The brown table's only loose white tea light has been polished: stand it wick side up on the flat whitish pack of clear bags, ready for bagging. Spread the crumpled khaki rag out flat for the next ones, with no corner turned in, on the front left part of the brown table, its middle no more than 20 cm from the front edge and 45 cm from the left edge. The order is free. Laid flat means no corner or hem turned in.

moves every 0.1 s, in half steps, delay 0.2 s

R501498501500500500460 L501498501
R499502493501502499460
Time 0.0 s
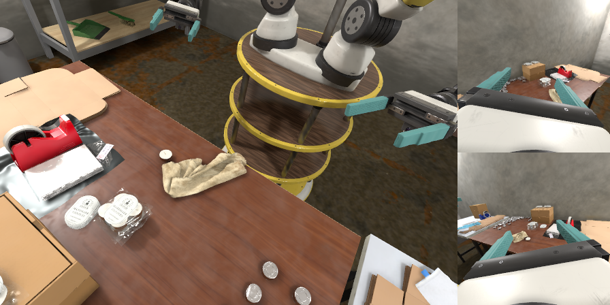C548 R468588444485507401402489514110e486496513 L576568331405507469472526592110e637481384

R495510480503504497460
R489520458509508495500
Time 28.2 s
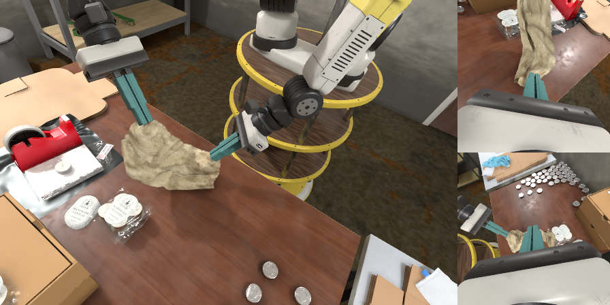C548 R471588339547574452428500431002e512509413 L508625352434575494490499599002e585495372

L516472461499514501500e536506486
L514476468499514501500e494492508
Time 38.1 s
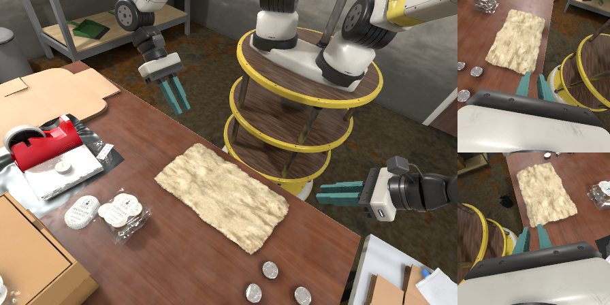C548 R484619388549574455433500426021e510504418 L572619324445574539557500582020e619504358

hold
hold
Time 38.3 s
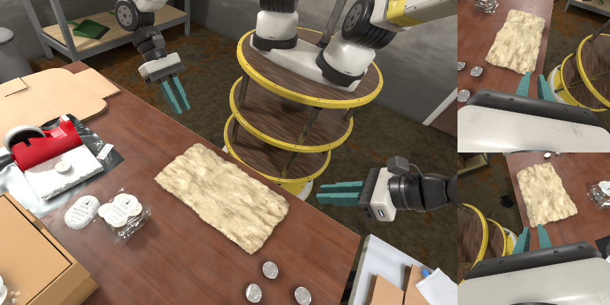C548 R484619388549574455433500426021e510504418 L572619324445574539557500582020e619504358

hold
hold
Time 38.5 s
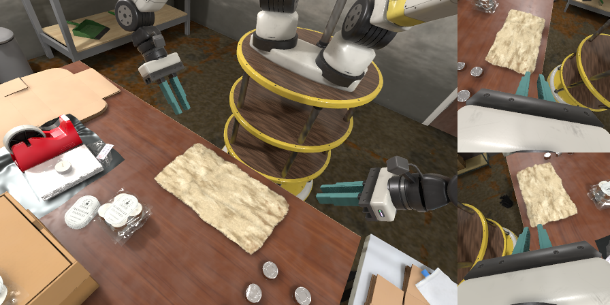C548 R484619388549574455433500426021e510504418 L572619324445574539557500582020e619504358

done
